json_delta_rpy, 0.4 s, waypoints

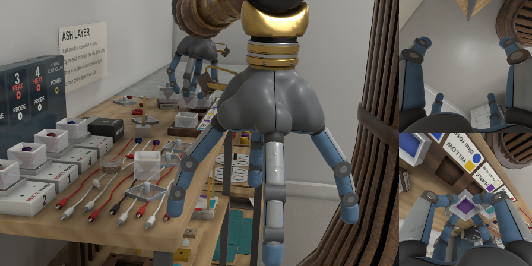R 468 -292 100, 17 12 -98, 17 97 15, 53, tips 0 -36 178, 36 0 178, 0 36 178, -36 0 178. L 335 653 140, 0 0 -100, 0 -100 0, 195, tips 0 110 179, 110 0 179, 0 -110 179, -110 0 179. Camera 408 1224 399, 2 -96 -27, -100 -2 3

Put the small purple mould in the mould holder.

{"right": {"position": {"x": -16.9, "y": 17.4, "z": -14.9}, "rotation": {"roll": 1.3, "pitch": -1.5, "yaw": 2.0}, "grip": 0.19, "thumb": {"thumb_x": 0.0, "thumb_y": 3.8, "thumb_z": -1.4}, "index": {"index_x": -5.9, "index_y": 0.0, "index_z": -2.0}, "middle": {"middle_x": 0.1, "middle_y": -5.8, "middle_z": -2.1}, "ring": {"ring_x": 5.7, "ring_y": 0.1, "ring_z": -2.0}}, "left": {"position": {"x": 0.5, "y": -0.2, "z": -0.1}, "rotation": {"roll": -0.1, "pitch": 0.0, "yaw": 0.0}}}
